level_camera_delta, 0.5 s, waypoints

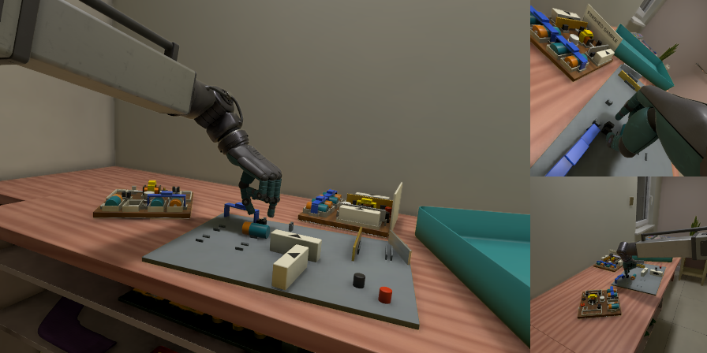R 4 192 671, 1 100 0, 94 -1 -33, 12, tips 15 26 122, 15 69 123, 6 36 87, -9 32 79, -18 32 70. Base. Camera 244, 1 18 98, 100 -6 0

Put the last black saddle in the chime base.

R502521501500499500499t500500499i500500500m500500500r500499499l500500500 B500501500
